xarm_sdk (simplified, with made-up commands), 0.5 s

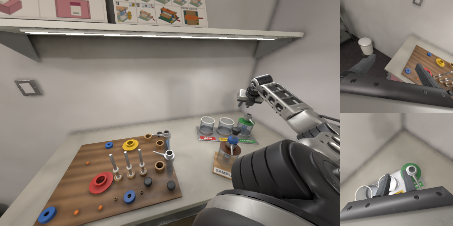R 189 -819 1089, 23 -58 -78, -93 -37 0, 33. L 450 247 1169, 82 -17 -54, -20 -98 1, 110. Base. Head -48 29. Camera 101 -67 1371, 59 -65 -48, -74 -67 0
right.set_servo_cartesian([188.7, -818.6, 1088.8, 179.9, -39.1, -68.0])
right.set_gripper_position(258)
left.set_servo_cartesian([450.0, 247.3, 1168.6, 178.9, -57.3, -10.5])
left.set_gripper_position(850)
base.move(0.0, 0.0, 0.0)
head.move(-47.8, 28.6)

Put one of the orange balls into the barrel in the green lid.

right.set_servo_cartesian([271.5, -724.0, 1100.6, 179.5, -37.6, -65.4])
left.set_servo_cartesian([450.0, 247.2, 1168.6, 178.9, -57.3, -10.5])
base.move(0.1, -0.1, 0.0)
